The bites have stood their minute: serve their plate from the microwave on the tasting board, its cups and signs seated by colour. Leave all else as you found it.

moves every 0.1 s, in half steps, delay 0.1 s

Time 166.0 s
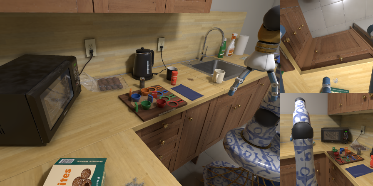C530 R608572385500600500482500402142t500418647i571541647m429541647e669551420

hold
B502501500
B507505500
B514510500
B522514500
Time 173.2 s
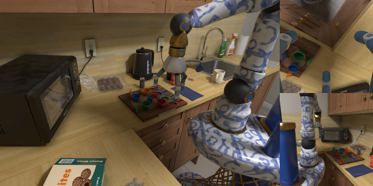C530 R537581398500600499414499449105t500439647i552530647m448530647e615496403

R508522601502556498500t500499500i499500500m501500500
R508522601502556498500t500504499i500500499m500500499
R507522603502556500500
R508520599502554500500
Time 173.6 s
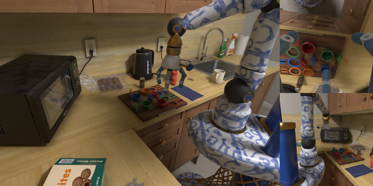C530 R539587421500600499401500489098t500442647i549528647m451528647e613495403

R505516580502544500500i501500500m499500500
R502512555504530501500
R501506529504516501500
hold
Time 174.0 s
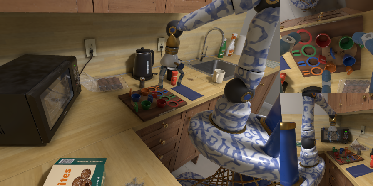C530 R539589434500600500401500514098t500443646i550529646m450529646e608495403

hold
hold
hold
hold
R481520505t500505500i495497500m505497500
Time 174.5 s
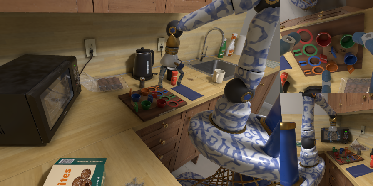C530 R539589434500600500401500514098t500443646i550529646m450529646e608495403

R461544511500498500500t500511500i490494500m510494500
R443564514t500511500i489494500m511494500
R434576516500498500500t500508500i495498500m505498500
R430580517500496500500i496498500m504498500
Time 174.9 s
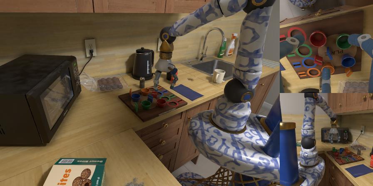C530 R530600436500600500401500513077t500454646i540523647m460523647e588498402

R432578518t500503500i495497500m505497500
R445564514502498502500t500514498i481489496m519489496
R460546509t500502500i497498500m503498500
R479524504i504502501m497502501
